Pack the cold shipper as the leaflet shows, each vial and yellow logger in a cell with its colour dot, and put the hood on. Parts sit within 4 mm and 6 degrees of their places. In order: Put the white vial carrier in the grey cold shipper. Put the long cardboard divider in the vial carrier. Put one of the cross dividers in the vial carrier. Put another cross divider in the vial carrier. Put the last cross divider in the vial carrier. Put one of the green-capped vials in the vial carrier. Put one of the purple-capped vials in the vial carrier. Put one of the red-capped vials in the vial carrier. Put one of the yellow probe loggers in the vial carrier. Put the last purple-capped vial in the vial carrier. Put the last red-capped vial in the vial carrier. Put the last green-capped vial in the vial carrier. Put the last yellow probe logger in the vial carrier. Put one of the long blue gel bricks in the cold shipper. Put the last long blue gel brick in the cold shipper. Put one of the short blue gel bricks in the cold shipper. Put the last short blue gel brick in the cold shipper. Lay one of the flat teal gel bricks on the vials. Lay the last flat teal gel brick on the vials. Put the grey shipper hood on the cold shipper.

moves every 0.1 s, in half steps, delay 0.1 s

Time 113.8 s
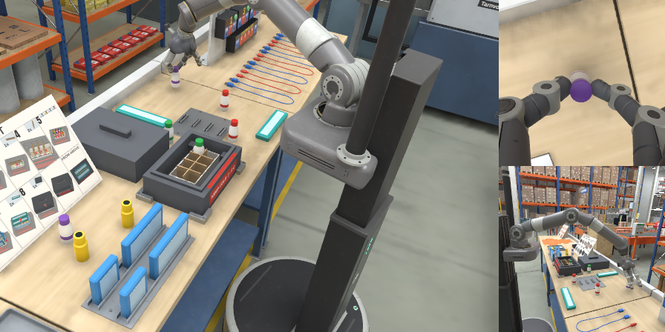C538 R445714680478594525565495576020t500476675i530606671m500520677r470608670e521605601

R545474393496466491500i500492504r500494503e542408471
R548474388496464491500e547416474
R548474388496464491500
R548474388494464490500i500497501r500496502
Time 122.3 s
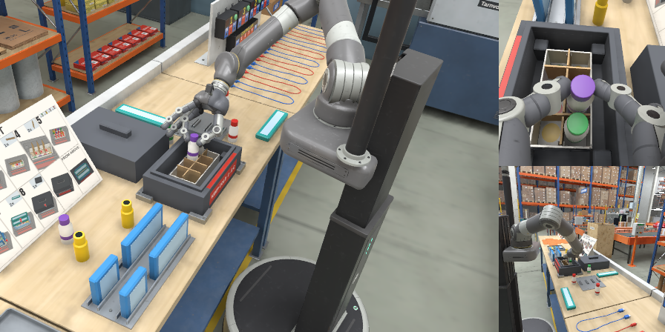C538 R476705542467558426408496538020t500477675i530595676m500520678r470595676e571604623

R499508494509500496500
R497508493509500496500
R497508495507500497500
R498510498
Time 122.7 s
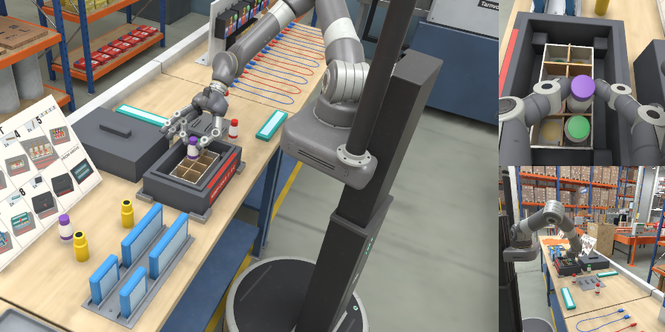C538 R476707541469564430407496538020t500477675i530595676m500520678r470595676e567600621

R502510500
R502510500
R500510500
R500512500
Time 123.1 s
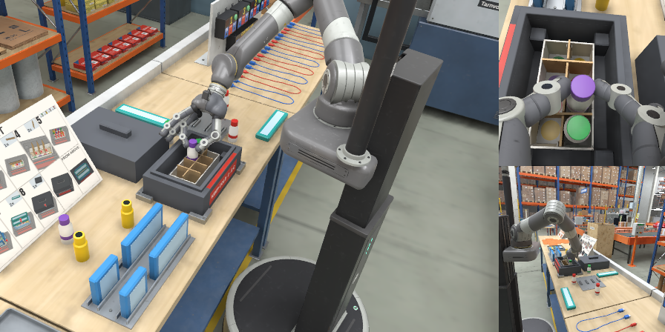C538 R476709541469565430407496538020t500477675i530595676m500520678r470595676e566601621

R500512502
R500510502
R500510500
R500510500
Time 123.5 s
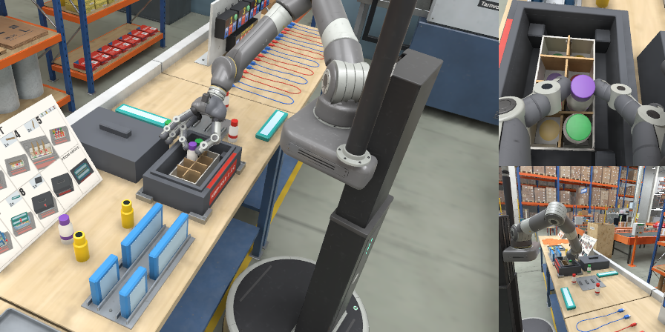C538 R476712541469565430407496538020t500477675i530595676m500520678r470595676e565603621

R500510500
R502510500
R502508500
R500504500
